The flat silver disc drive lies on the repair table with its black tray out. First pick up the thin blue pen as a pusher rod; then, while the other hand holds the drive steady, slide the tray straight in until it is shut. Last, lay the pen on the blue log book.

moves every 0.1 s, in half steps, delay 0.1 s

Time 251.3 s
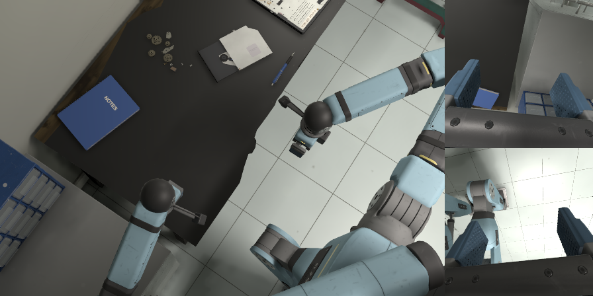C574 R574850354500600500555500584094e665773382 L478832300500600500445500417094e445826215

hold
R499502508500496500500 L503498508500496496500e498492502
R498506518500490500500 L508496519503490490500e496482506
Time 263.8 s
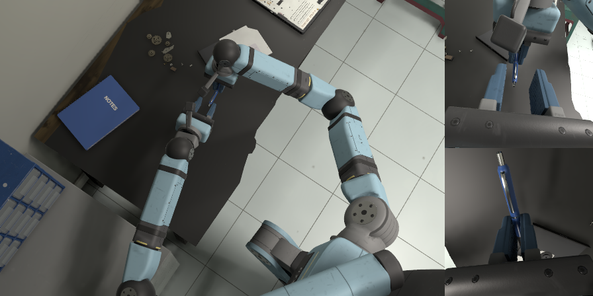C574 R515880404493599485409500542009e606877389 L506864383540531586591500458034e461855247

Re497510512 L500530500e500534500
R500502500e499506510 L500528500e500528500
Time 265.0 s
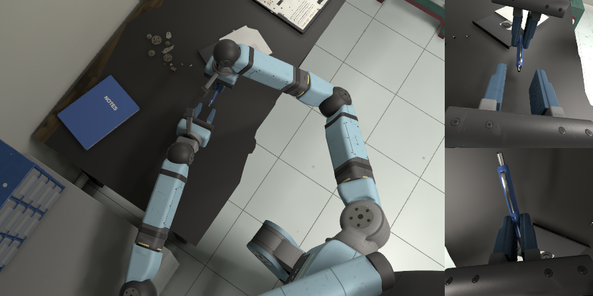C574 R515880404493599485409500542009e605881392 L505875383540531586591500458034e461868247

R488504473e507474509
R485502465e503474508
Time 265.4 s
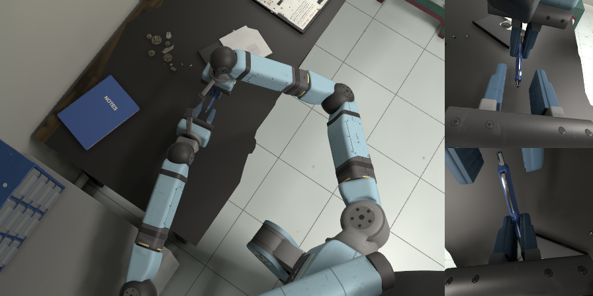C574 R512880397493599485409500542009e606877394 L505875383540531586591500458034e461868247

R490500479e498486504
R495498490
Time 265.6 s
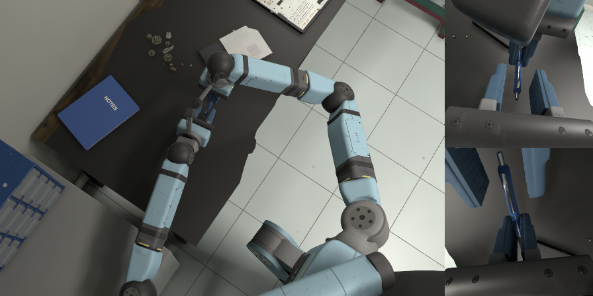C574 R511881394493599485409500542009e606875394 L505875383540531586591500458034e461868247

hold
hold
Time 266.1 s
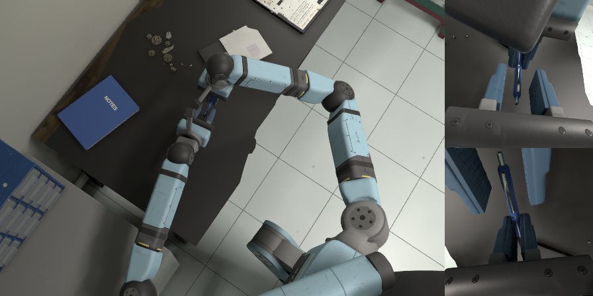C574 R510880394493599485409500542009e605874394 L505875383540531586591500458023e461868247

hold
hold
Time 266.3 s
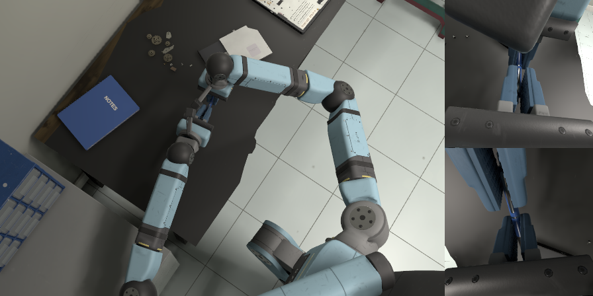C574 R510880394493599485409500542009e605874394 L505875383540531586591500458009e461868247

hold
R500500500500500500521
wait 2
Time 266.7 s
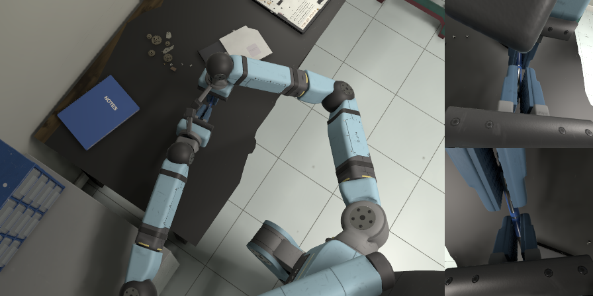C574 R510880394493599485409500542015e605874394 L505875383540531586591500458009e461868247

hold
R502494504
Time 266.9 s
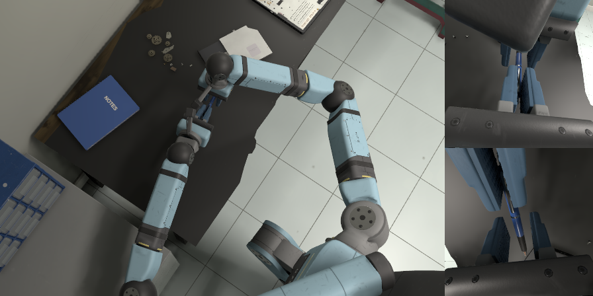C574 R510880394493599485409500542030e605874394 L505875383540531586591500458009e461868247

R505484508e507474507
R510476521500506502500e519454512
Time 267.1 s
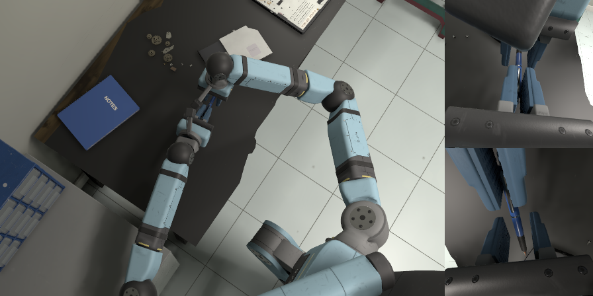C574 R510880394493599485409500542030e605874394 L505875383540531586591500458009e461868247

R519472536498516504500e533454511
R526482548496528504500e540472505
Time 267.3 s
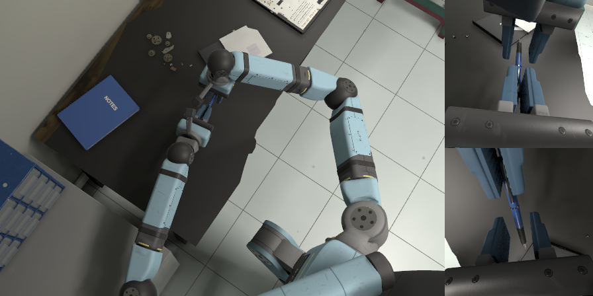C574 R511877396492599485410500544030e608869396 L505875383540531586591500458009e461868247

R532498555496542506500e546488502
R533508559497548508500 L500504500
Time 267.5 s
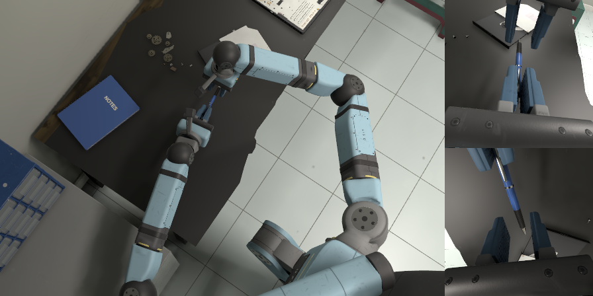C574 R514875401489598484415499553030e612866396 L505875383540531586591500458009e461868247

R533512561497550508500 L498506502
R533512561495550508500 L494508505
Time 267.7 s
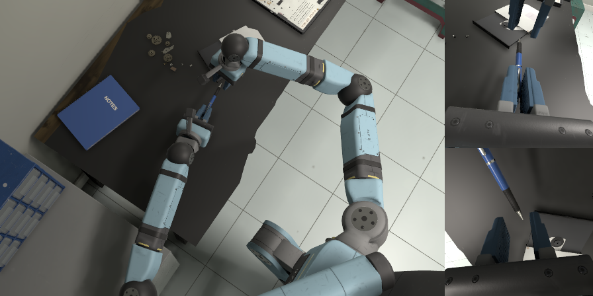C574 R518876408484598486426498568030e618865396 L505875383540531586591500458009e461869247

R533510561495550508500 L491512507
R533510561497552508500 L489516509
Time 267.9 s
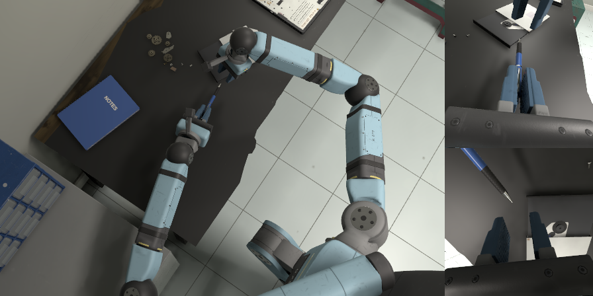C574 R522877415478597488441497581030e623865396 L505876383540531586591500458009e461869247

R535510561497552508500 L485516509
R535512561495550508500 L485518509
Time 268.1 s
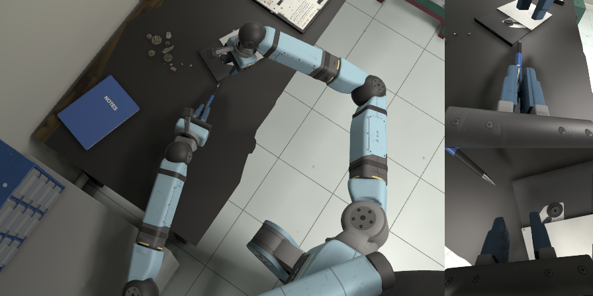C574 R525878421473596491458497591030e628865395 L504878384540531586591500458009e462871248

R535512561495550508500 L487518509
R533510559497548508500 L489516509
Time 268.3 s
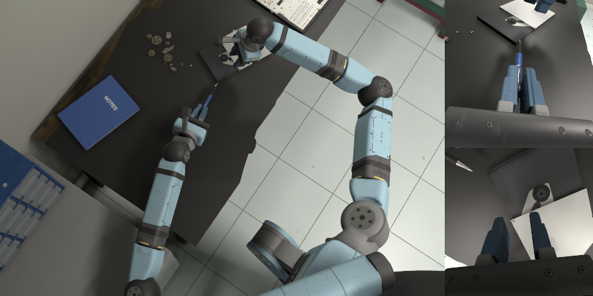C574 R529880428469595495477498597030e632864394 L502880385540531586591500458009e463873248

R532508555497544508500 L487516509
R524508544498536506500 L489516507
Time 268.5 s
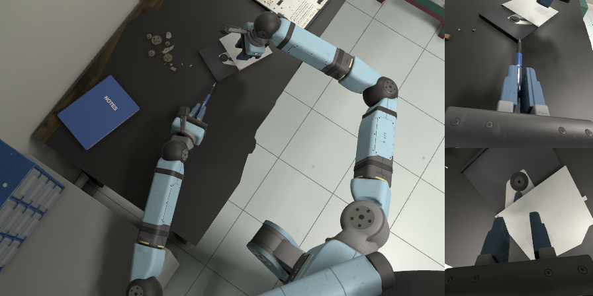C574 R533881435466594500496498600030e636864394 L501882386540531586591500458009e464875248

R518506530500524504500 L492512505
R511502517500514502500 L496504504
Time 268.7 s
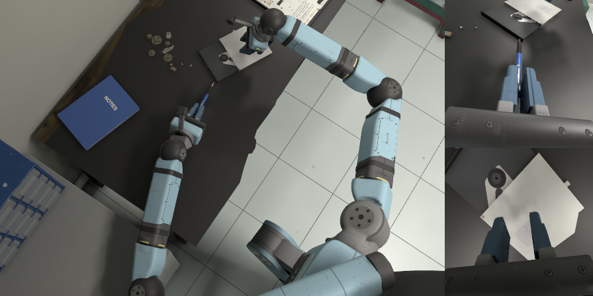C574 R536882440464593504510500599030e638863393 L499884387540531586591500458009e465876249

hold
hold
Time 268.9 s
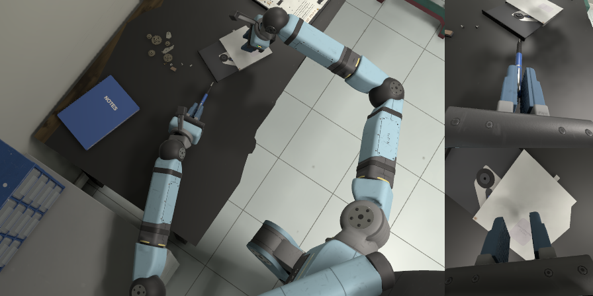C574 R537882442463593506516500599030e639863393 L499884388540531586591500458009e466877249

hold
R498514500 L500502500
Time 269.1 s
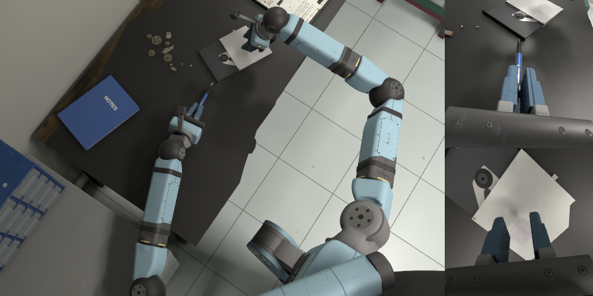C574 R537882442463593506516500599030e639863393 L499884388540531586591500458009e466877249

R498528502 L502504502
R500534502 L504504504498500500500
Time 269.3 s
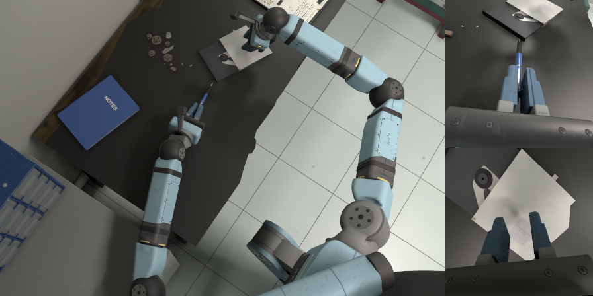C574 R537883442463593506516500599030e640863393 L499884388540531586591500458009e466877249

R500528500 L504502504
R500518500 L504502502
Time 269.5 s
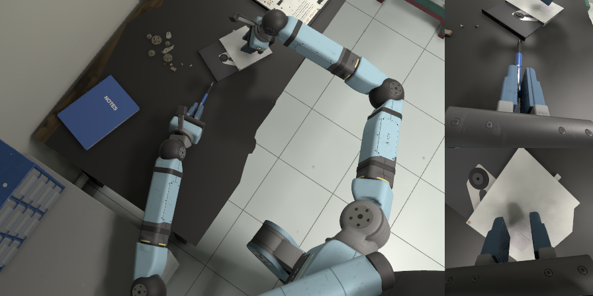C574 R537887442464593506516500599030e640864393 L499885388540532586591500458009e466877250

R500514500
R500508500 L502502502
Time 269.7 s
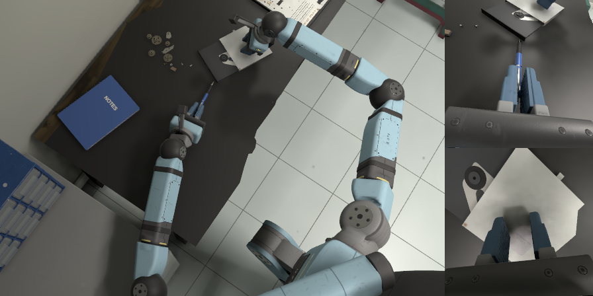C574 R537889442463593506516500599030e640865393 L500885388540532586591500458009e467877250

R500508500
hold
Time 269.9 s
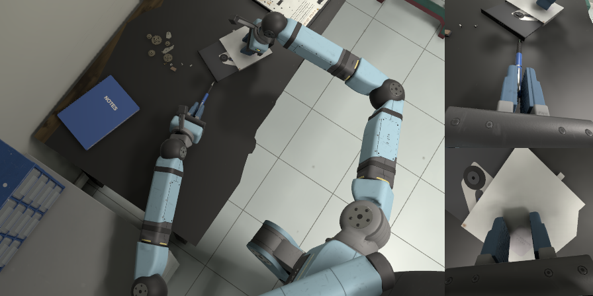C574 R537889442463593506516500599030e640865392 L500885389540532586591500458009e467877250

hold
L508500505
L513500509
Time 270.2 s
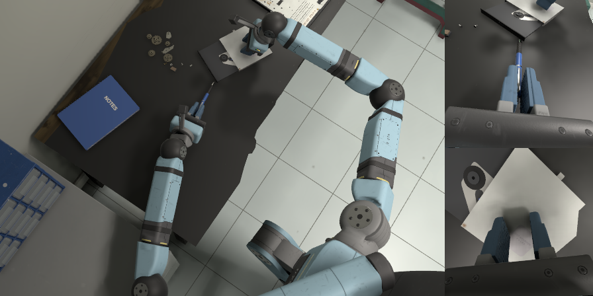C574 R537889442463593506516500599030e640865392 L500885389540532586591500458009e467877250

L519502512500498500500
L521502512
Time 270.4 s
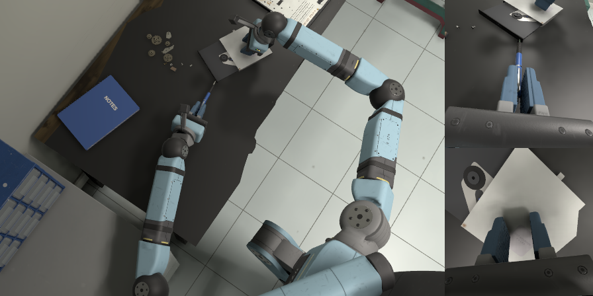C574 R537889442463593506516500599030e640865392 L501885390540532586591500458009e468877251

L527502514500498500500
L531502517e515482517
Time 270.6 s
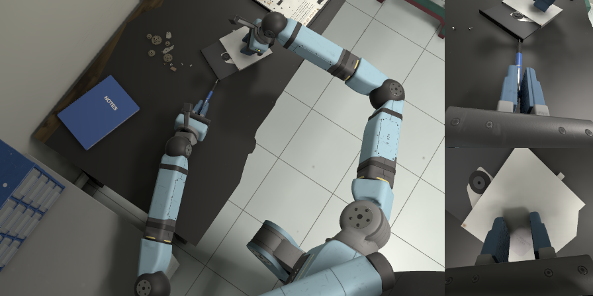C574 R537889442463593506516500599030e640865392 L504885391539532586591500459009e469876252

L533500519500498500500e516480519
L531500519498496500500e519484518
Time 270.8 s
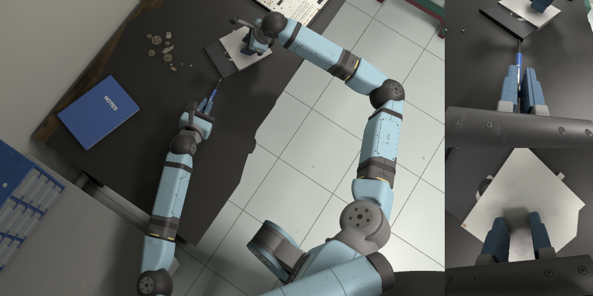C574 R537889442463593506516500599030e640865392 L507885393539532587591500459009e471875254

L533502517
L531500517500498500500
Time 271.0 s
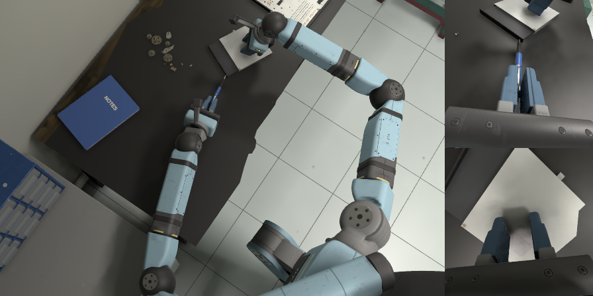C574 R537889442463593506516500599030e640865392 L511885395538532587592500460009e473873256

L531500517500498500500
L525500514
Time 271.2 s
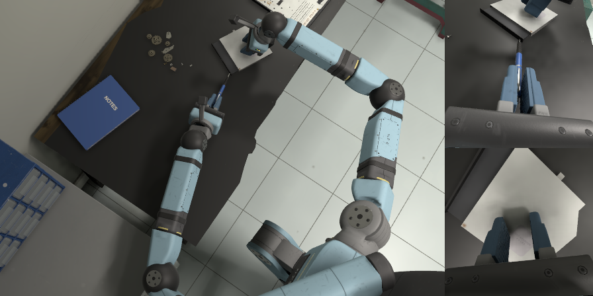C574 R537889442463593506516500599030e640864392 L514885396537532587592499461009e476872258

L519502512500498500500
L515502509
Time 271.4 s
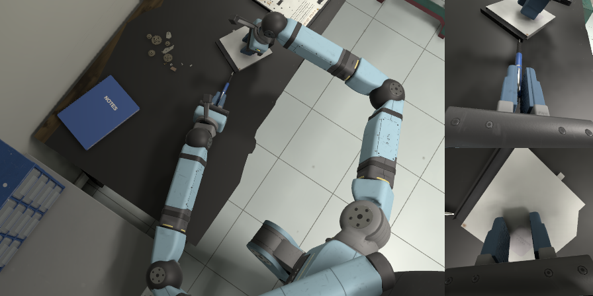C574 R537889442463593506516500599030e640864392 L517885398536532587592500462009e478871260

L513502507
L511502507
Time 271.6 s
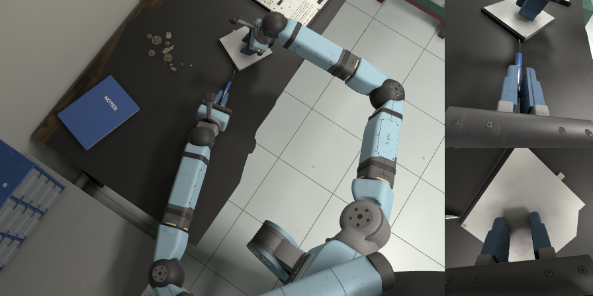C574 R537889442463593506516500599030e640864392 L519885399536532588593500463009e479871261

L508502505
hold
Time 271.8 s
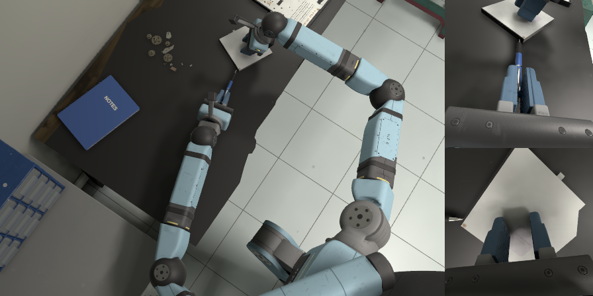C574 R537889442463593506516500599030e640864392 L520885399535532588593500463009e480870262

hold
hold
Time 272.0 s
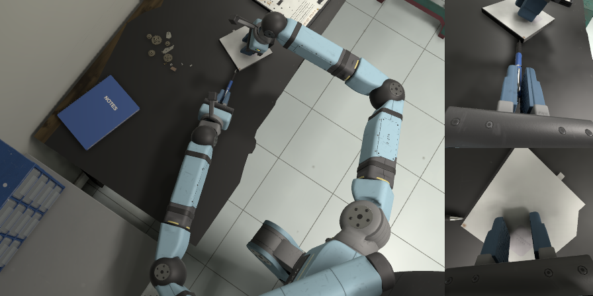C574 R537889442463593506516500599030e640864392 L520885400535533588593500463009e480870262

L493496493
L477488486
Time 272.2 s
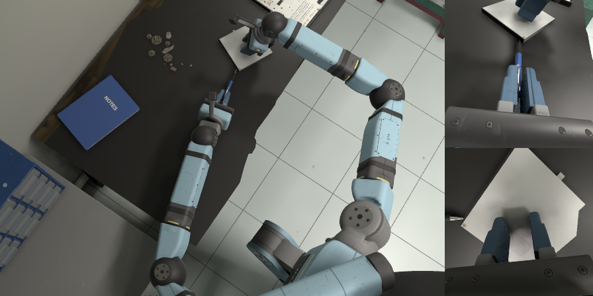C574 R537889442463593506516500599030e640864392 L520885400535533588593500463009e480870262

L456470476500500500500e458484476
R500506500 L444454471500498500500e446470469
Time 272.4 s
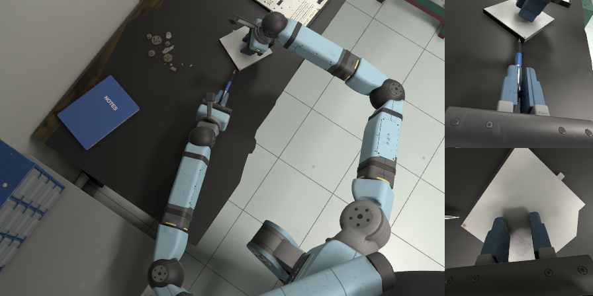C574 R537889442463593506516500599030e640864392 L517884398535532588593500463009e478870260

R500494500 L420458471500494500500e443472463
R502478498500500500540 L400474473502488500500
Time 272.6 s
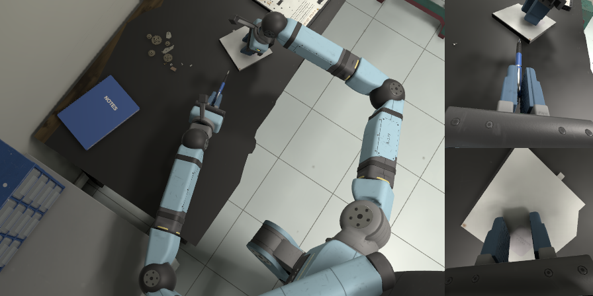C574 R537889442463593506516500599030e640864392 L511878395535532588593500464009e472867257

R516454497500500500540 L392488477502484500500
R533438495500500500540 L389496479502482500500
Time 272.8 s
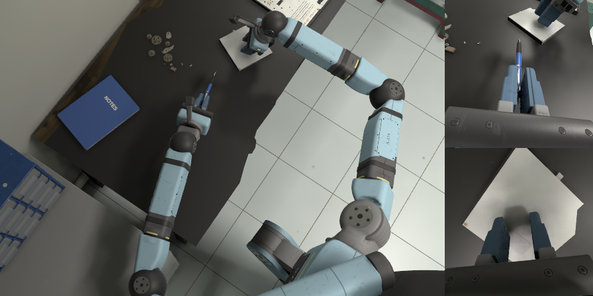C574 R537887442463593506516500599030e640864393 L500876392531532590595500468009e466865252

R545436494500500500540 L387498480502482498500e471528463
R547442492500500500534 L387500480502480498500e481544468
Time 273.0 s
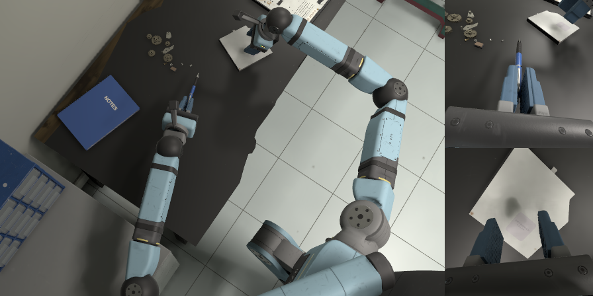C574 R541880442463593506516500599060e643862392 L488875389525531592597500474009e461864248

R537456493 L387502480502480500500e482534470
R524472496 L387500480504482500500
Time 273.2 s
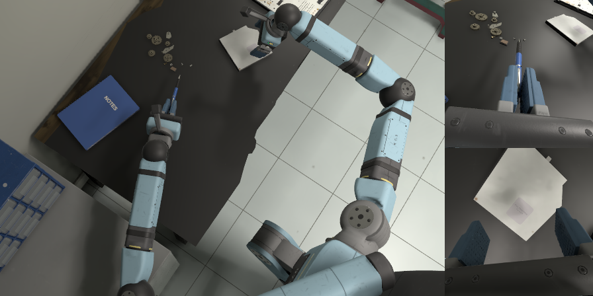C574 R546874441463593506516500599094e647858391 L476875387518531593598500481009e459869245

R512490499 L387502480502482500500
R504498500 L387502480502480500500
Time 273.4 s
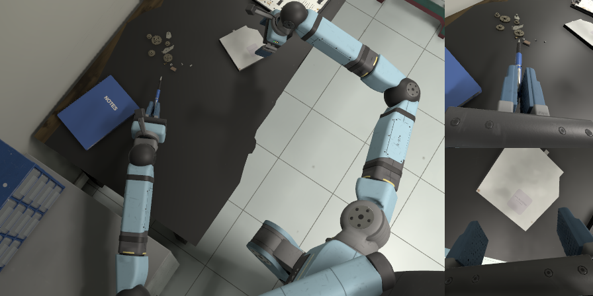C574 R549870440463593506516500599094e649857391 L463875385512529595599500488009e456871241

L387498478502480500500e480490480
L391502479502482500500e483492483
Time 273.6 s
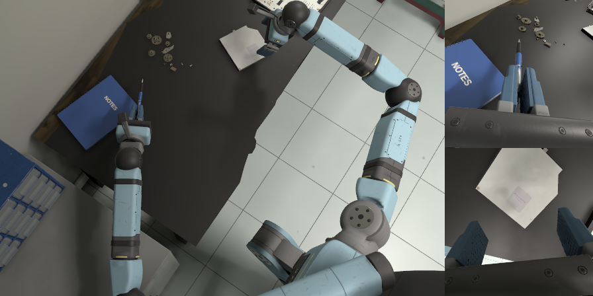C574 R549870440463593506516500599094e650857390 L450875383504529596600500495009e454872239

L403508482502484500500e491498489
L421518485502486500500e497504494
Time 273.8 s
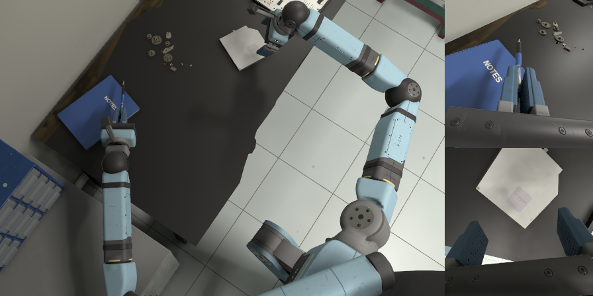C574 R549870440463593506516500599094e649857390 L438875380498528596600500502009e452871237

R500500500 L453530492502492500500
L482540498
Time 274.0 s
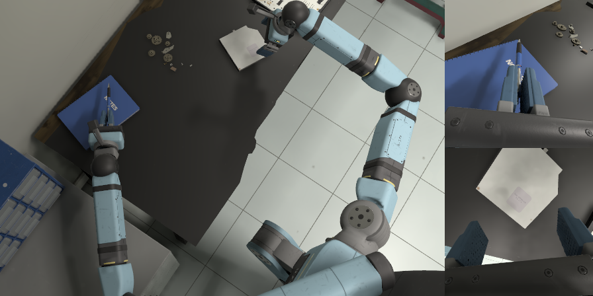C574 R549870440463593506516500599094e649857390 L429877379493527596600500507009e452871236

L498536502
L500524500
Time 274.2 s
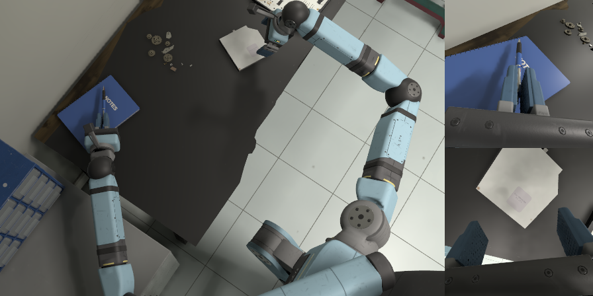C574 R549870440463593506516500599094e649857390 L427881378492527596600500508009e453874236

hold
L500502500
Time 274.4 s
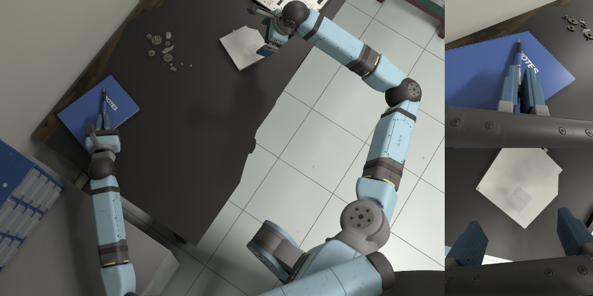C574 R549870440463593506516500599094e649857390 L427884378492527596600500509009e454875236

L500502500
hold
L500502500498500500514
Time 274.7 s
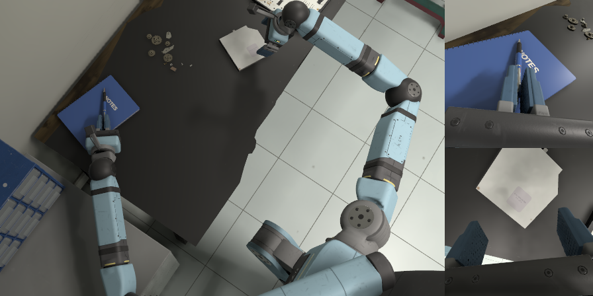C574 R549870440463593506516500599094e649856390 L427884378492526596600500509009e454876236

hold
hold
